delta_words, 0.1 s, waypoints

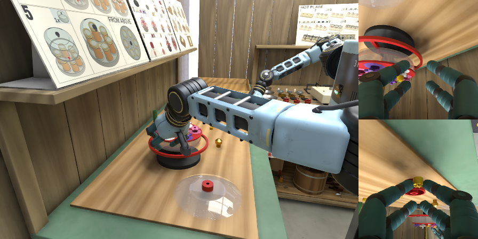R 308 369 992, -53 74 -40, 61 0 -79, 12, tips 18 -14 131, 19 14 131, -19 10 129, -19 -10 129. L -46 281 569, -29 74 61, -90 0 -43, 24, tips 18 20 131, 19 -20 131, -19 -20 131, -19 21 131. Base. Camera 427, 0 36 93, 100 1 0

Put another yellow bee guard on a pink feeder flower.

R up 5 tipaway 0 close 12t500502500i500497499m500501501r500499500 L right 0 close 1t500500500i500500500m500500500r500500500 B500500500
